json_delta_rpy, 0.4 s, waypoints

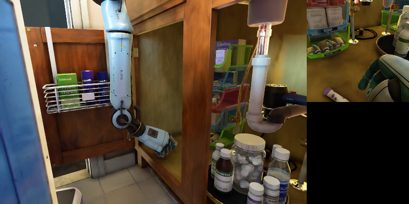R 484 -600 191, 45 -28 -85, -53 -85 0, 19, tips 20 30 128, 20 82 129, 7 52 89, -12 48 79, -26 46 71. Camera -198 -390 584, 94 -24 -24, -25 -97 -3

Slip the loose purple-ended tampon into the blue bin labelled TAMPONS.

{"arm": {"position": {"x": 5.5, "y": 3.6, "z": -43.3}, "rotation": {"roll": 0.0, "pitch": 0.2, "yaw": -0.1}, "thumb": {"thumb_x": 0.0, "thumb_y": -0.1, "thumb_z": 0.0}, "index": {"index_x": 0.0, "index_y": 0.3, "index_z": -0.3}, "middle": {"middle_x": 0.8, "middle_y": 0.1, "middle_z": -0.3}, "ring": {"ring_x": -0.1, "ring_y": 0.0, "ring_z": 0.0}, "little": {"little_x": 0.3, "little_y": 0.0, "little_z": 0.1}}}
